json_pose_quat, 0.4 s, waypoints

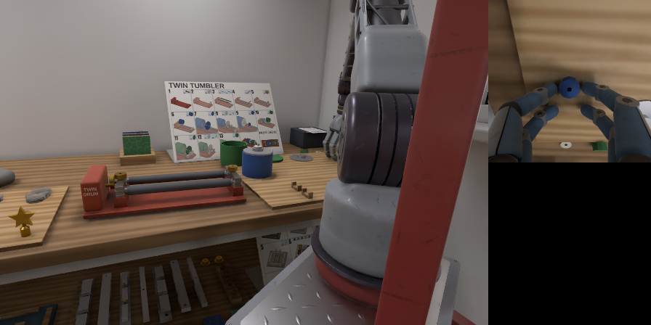R 576 -592 26, 6 -3 -100, 47 88 0, 34, tips 18 -25 146, 18 25 147, -18 24 147, -18 -25 146. Base. Camera 205 420 290, 60 -75 -28, -78 -63 3
{"arm": {"position": [0.576, -0.592, 0.026], "rotation": [0.032, 0.240, 0.970, -0.007], "gripper": 0.034, "thumb": [0.018, -0.025, 0.146], "index": [0.018, 0.025, 0.147], "middle": [-0.018, 0.024, 0.147], "ring": [-0.018, -0.025, 0.146]}, "base": [0.000, 0.000, 0.000]}

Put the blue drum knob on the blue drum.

{"arm": {"gripper": 0.012, "thumb": [0.018, -0.019, 0.146], "index": [0.018, 0.016, 0.145], "middle": [-0.018, 0.016, 0.145], "ring": [-0.018, -0.017, 0.145]}}
